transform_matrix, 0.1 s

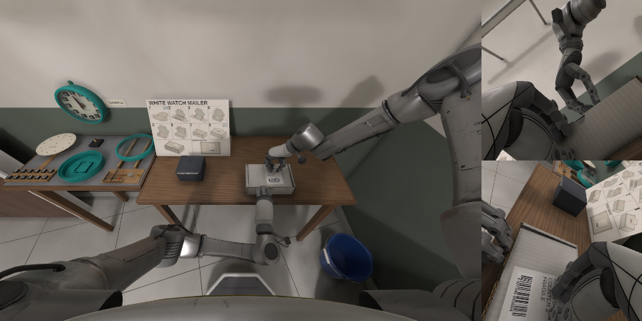R 597 -160 883, -3 -11 -99, 34 93 -11, 13, tips 16 37 134, 25 66 136, 7 66 136, -11 66 132. L 489 -103 847, 87 0 -50, -50 0 -87, 15, tips 16 -35 134, 25 -66 135, 6 -66 135, -11 -67 131. Base. Head 0 49. Camera 132 -1 1479, 66 0 -75, 0 -100 0
right matrix: -0.940 0.339 -0.029 0.597 0.340 0.934 -0.105 -0.160 -0.008 -0.109 -0.994 0.883; gripper: 0.013; thumb: 0.016 0.037 0.134; index: 0.025 0.066 0.136; middle: 0.007 0.066 0.136; ring: -0.011 0.066 0.132
left matrix: 0.006 -0.498 0.867 0.489 -1.000 -0.004 0.005 -0.103 0.001 -0.867 -0.498 0.847; gripper: 0.015; thumb: 0.016 -0.035 0.134; index: 0.025 -0.066 0.135; middle: 0.006 -0.066 0.135; ring: -0.011 -0.067 0.131
base: 0.000 0.000 0.000
head: 0.000 0.850

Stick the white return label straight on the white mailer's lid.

right matrix: -0.941 0.335 -0.040 0.584 0.337 0.935 -0.113 -0.162 0.000 -0.120 -0.993 0.877; gripper: 0.015; index: 0.025 0.069 0.137; middle: 0.007 0.067 0.136
left matrix: 0.006 -0.500 0.866 0.490 -1.000 -0.003 0.005 -0.103 0.000 -0.866 -0.500 0.847; gripper: 0.016; index: 0.025 -0.067 0.135
